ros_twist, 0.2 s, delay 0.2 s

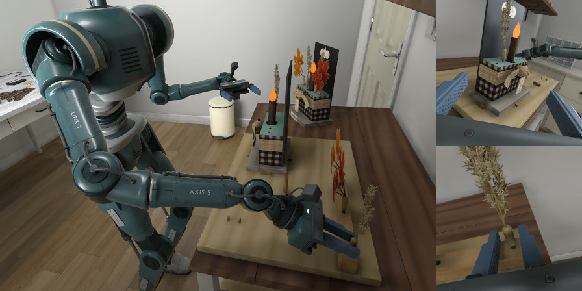R 712 -336 85, 90 -1 -43, -1 -100 -1, 26. L 388 243 164, 58 -82 1, -82 -58 -1, 110. Base. Camera 594 -761 545, -27 82 -50, 96 27 -7

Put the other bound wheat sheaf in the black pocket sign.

right_twist: {linear: {x: 0.000, y: 0.000, z: 0.000}, angular: {x: 0.00, y: 0.00, z: 0.00}}
right_gripper: {position: 0.008}
left_twist: {linear: {x: 0.000, y: 0.000, z: 0.000}, angular: {x: 0.00, y: 0.00, z: 0.00}}
left_gripper: {position: 0.110}
cmd_vel: {linear: {x: 0.000, y: 0.000}, angular: {z: 0.00}}
